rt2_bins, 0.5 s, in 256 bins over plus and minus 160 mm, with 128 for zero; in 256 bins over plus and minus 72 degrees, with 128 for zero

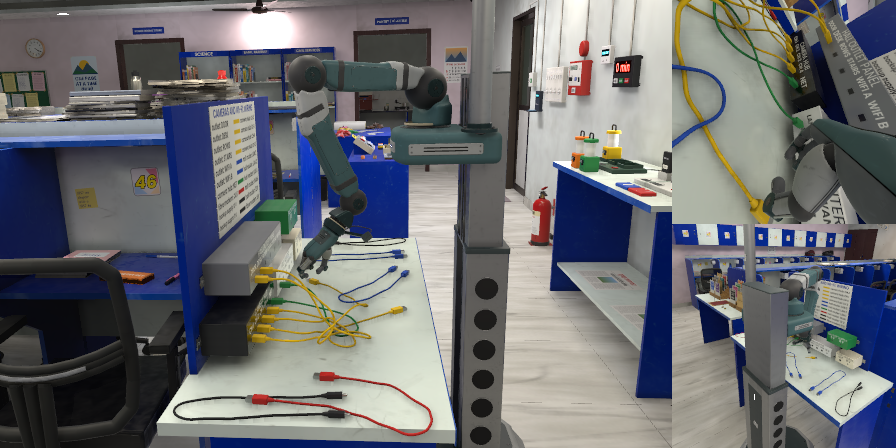R 378 146 38, 27 -22 -94, 64 77 0, 18, tips 17 24 106, 17 70 108, 6 43 74. Base. Camera 170 1575 546, 9 -97 -24, -100 -9 -3

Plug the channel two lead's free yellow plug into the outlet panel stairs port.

0 127 127 128 128 128 127 207 128 128 128 128 128 128 128 128 128 128 128 128
